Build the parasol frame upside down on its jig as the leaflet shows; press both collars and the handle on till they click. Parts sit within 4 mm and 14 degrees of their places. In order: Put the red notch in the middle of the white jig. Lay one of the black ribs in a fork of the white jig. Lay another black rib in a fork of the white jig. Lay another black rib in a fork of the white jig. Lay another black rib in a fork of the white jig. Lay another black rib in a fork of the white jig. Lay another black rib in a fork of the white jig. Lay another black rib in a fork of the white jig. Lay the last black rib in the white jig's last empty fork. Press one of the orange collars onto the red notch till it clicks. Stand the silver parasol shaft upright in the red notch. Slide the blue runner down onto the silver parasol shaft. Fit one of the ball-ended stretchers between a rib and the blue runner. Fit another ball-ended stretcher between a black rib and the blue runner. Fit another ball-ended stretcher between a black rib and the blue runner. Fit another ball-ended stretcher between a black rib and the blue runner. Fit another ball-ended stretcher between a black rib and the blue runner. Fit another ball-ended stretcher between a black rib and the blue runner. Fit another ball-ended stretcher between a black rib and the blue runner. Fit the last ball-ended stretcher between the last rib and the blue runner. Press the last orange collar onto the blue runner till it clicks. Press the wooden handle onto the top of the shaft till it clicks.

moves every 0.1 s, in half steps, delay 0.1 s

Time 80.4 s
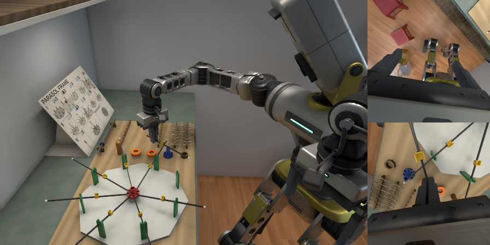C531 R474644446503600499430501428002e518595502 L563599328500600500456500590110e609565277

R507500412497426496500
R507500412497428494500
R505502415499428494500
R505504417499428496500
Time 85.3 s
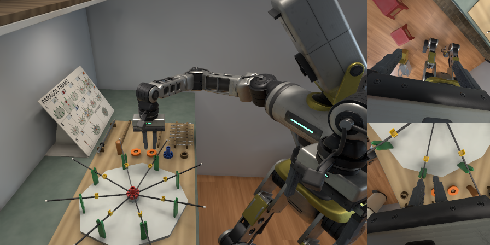C531 R471643437501600496400500499020e513598496 L563599328500600500456500590110e609565277

R497498539502566500500
R495498541502570500540
R495498541502572500540e519482522
R497496539502568500524
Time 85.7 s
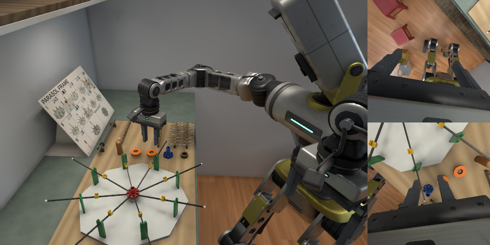C531 R470643446499600497411500546053e517596501 L563599328500600500456500590110e609565277

R499496536502564500500
R498498533500556498500
R498500529500548498500
R497500527502546500500
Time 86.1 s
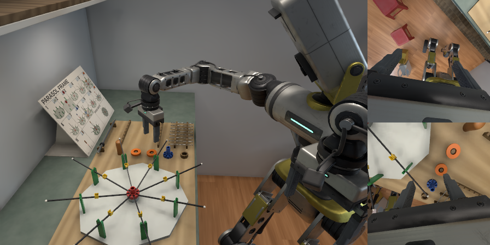C531 R470642453499600498441501581062e521593505 L563599328500600500456500590110e609565277

R497502527502546500500
R498506529500548498500
R498512531500552498500
R500522530502550500500
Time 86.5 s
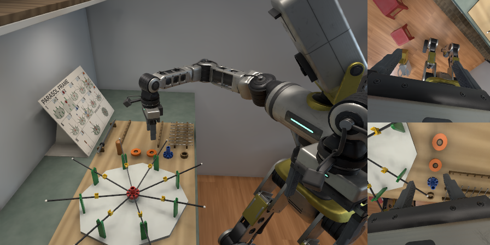C531 R469643459499600499473501596062e524592507 L563599328500600500456500590110e610565277

R499534524502542500500
R498552516500530500500
R499574508500516500500
R501576504500506500500
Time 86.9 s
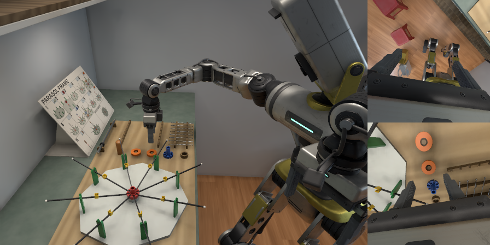C531 R469652464500600500501500600062e526592509 L563599328500600500456500590110e610565277

R500564502
R500540500
R500518500
hold
